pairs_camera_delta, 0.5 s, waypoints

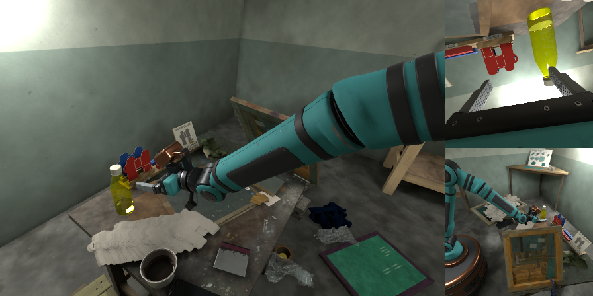R -216 86 684, -87 -3 48, -45 43 -78, 110. Camera 569, 6 -85 -52

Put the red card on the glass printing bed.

position x=-46 y=-38 z=+77 rotation rx=+3.8 ry=+3.4 rz=+9.8
